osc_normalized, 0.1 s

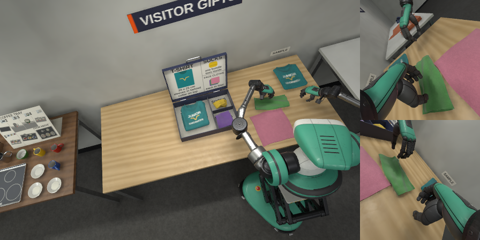R 509 -262 915, 7 3 -100, 92 39 7, 29, tips 15 25 124, 21 68 125, 4 69 125, -12 69 121, -28 70 109. L 602 -20 903, 0 -2 -100, 7 100 -2, 45, tips 15 -17 124, 21 -77 126, 4 -77 125, -13 -78 121, -28 -79 109. Base. Camera -147 583 2270, 48 4 -87, -21 -96 -16

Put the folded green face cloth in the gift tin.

[-0.006, -0.005, -0.002, 0.002, 0.000, 0.009, 0.40, 0.000, 0.000, 0.000, 0.000, 0.000, 0.000, 0.000, 0.000, 0.000, 0.000, 0.000, 0.000, 0.000, 0.000, 0.000, -0.008, -0.012, 0.000, 0.007, -0.001, -0.036, 0.05, 0.000, 0.000, 0.000, 0.000, 0.000, 0.000, 0.000, 0.000, 0.000, 0.000, 0.000, 0.000, 0.000, 0.000, 0.000, 0.000, 0.000, 0.000]
